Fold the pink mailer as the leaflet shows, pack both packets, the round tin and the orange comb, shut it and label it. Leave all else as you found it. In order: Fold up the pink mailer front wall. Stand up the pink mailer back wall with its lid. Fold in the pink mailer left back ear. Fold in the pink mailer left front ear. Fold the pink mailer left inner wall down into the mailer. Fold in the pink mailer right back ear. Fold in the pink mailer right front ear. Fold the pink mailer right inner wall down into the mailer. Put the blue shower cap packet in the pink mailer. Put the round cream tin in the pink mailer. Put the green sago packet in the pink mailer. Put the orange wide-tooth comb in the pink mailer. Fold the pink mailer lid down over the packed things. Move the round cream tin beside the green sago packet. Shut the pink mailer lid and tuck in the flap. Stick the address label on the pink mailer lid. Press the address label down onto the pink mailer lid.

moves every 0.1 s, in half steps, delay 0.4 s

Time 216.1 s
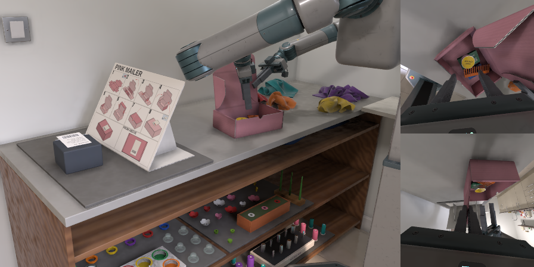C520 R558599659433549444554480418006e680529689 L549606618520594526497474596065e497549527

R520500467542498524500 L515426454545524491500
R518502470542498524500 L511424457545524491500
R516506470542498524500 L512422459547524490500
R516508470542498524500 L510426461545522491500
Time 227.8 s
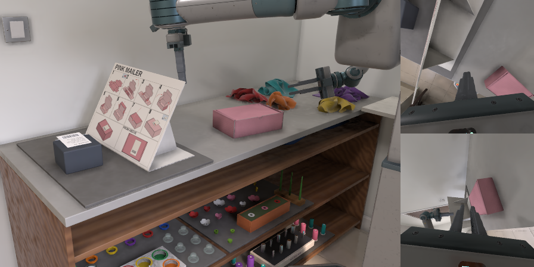C520 R595598640402522498522593472019e709523677 L485580588512599489523508597000e479512509

B496563451
B496567447
B496569445
B497572443
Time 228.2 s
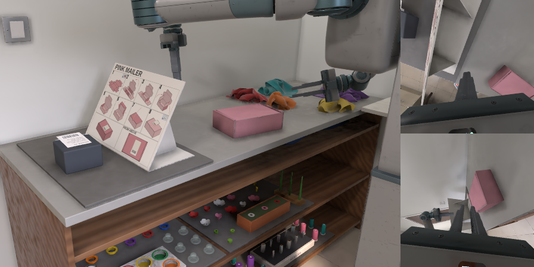C520 R595598627403522508519593470019e713523655 L480581587511599488533508594000e467512510

R500498498 B497572443
L500500498 B497572443
B496569446
B496566448
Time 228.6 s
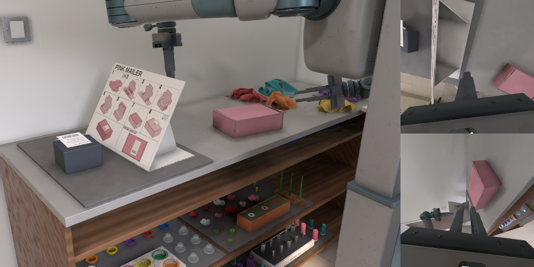C520 R593597610405522523514593467019e714523620 L474580588509599486547508588000e450512514

B496562451
B497557455
B497550461
B497542466
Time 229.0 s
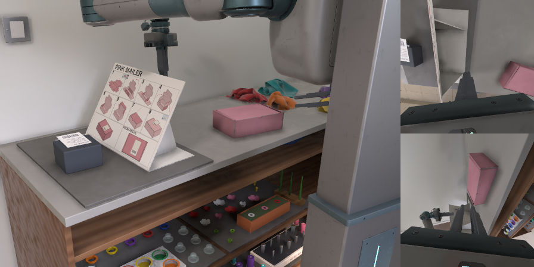C520 R589597592410522538509593465019e710523582 L467581590507599485560508579000e431512521

B497534473
B498526479
B499517487
hold
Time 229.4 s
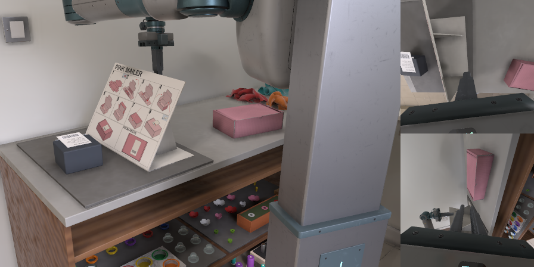C520 R583597579416522549504593465019e702523552 L462581593505599484570508571000e418512529

hold
R504500499500500500500
hold
hold
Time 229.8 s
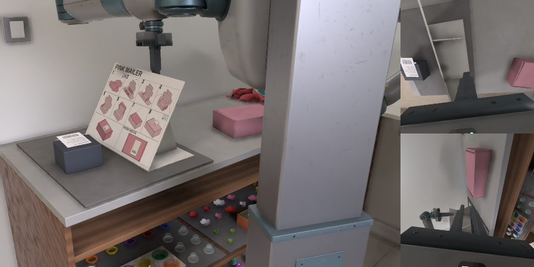C520 R580597574419522554502593465019e696523539 L460581594504599484574508567000e411512534

hold
hold
hold
hold
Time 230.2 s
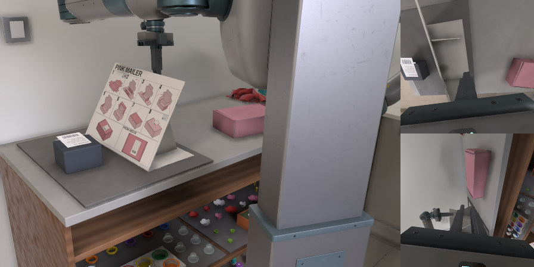C520 R581598574419522554502593464019e696523538 L462581594503599484574508567000e411512534

hold
L513458501
L521416504
L514382497
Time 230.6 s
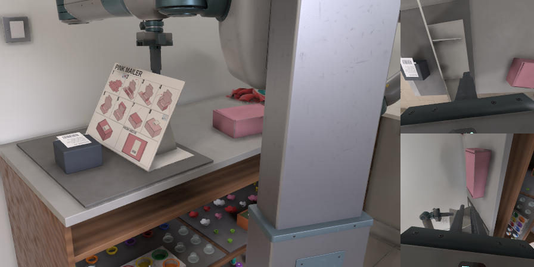C520 R581598574419522553502593464019e696523538 L461581594504599484574508567000e411512533

L490378484
L452398465
L416424452498498500510e448454448
L390458441494492501500e443460434
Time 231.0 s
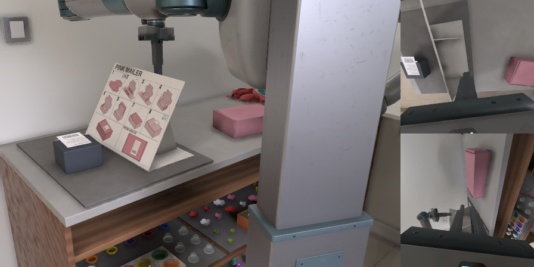C520 R581598574419522554502593464019e696523538 L463573595504599484574508567000e412510534

L377484438489484504513e447454433
L374508436481474508500e457470444
L375522438478468513511e465484450
L379534440476464513500e473484459
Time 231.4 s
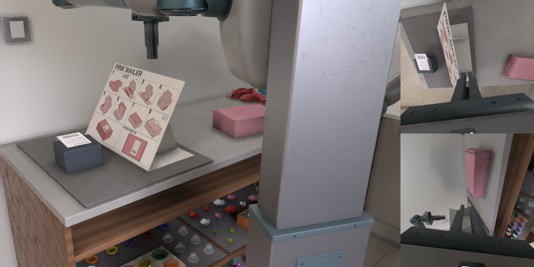C520 R581598574418522553502593464019e696523538 L456558590503599484573508568010e408501531

L379546442477462515512e479492468
L384558443477462515500
L388566444477462515512
L395574446479462517500
